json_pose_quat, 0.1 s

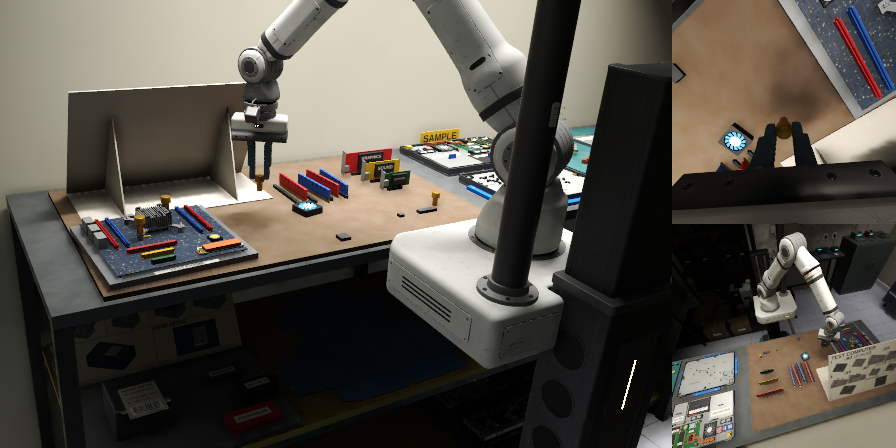R 529 276 967, 0 0 -100, 49 87 0, 18. Base. Camera -696 832 1430, 78 -48 -39, -50 -86 6
{"arm": {"position": [0.529, 0.276, 0.967], "rotation": [0.000, -0.255, -0.967, 0.003], "gripper": 0.018}, "base": [0.000, 0.000, 0.000]}

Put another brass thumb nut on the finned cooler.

{"arm": {"position": [0.535, 0.338, 0.974], "rotation": [0.000, -0.161, -0.987, 0.003], "gripper": 0.013}}
